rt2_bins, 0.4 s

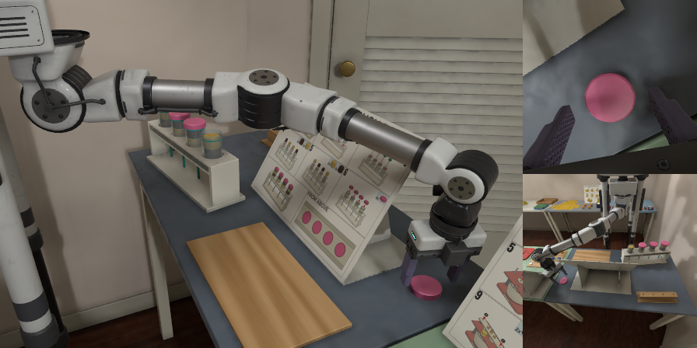R 746 -444 37, 7 18 -98, 93 -38 -1, 78. Base. Camera 187 -840 550, 43 78 -45, 88 -48 0

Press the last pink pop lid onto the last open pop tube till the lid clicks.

0 129 131 112 128 128 128 75 128 128 128
